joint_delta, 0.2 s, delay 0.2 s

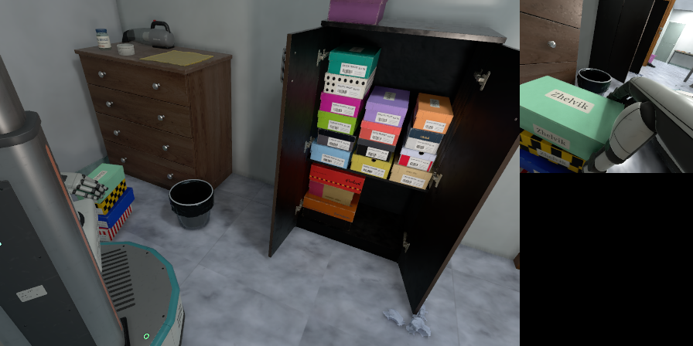R joints -17 77 68 -77 91 150, 653 -45 300, 21 -42 -88, -52 -81 26, 136, tips 22 -18 174, 30 148 177, 6 138 178, -18 138 173, -40 140 149. Torso joints 176. Base. Camera -776 -241 1227, 73 -40 -55, -46 -89 4

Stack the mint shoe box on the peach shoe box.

R500500500501498501498t500501500i500502499m500492500r500492500l500503498 B500500500
